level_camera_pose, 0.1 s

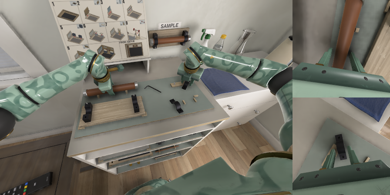R 235 404 463, 19 94 27, 84 -1 -55, 38. L -187 403 409, 2 94 34, 22 32 -92, 55. Base. Head -20 49. Camera 445, 0 76 65, 100 0 0
R559601366519594527584499445038 L453601352502594534522532408055 B500500500 E500500

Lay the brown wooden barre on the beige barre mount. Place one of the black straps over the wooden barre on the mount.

R559602366519594527584499445038 L453602352502594534522533408055
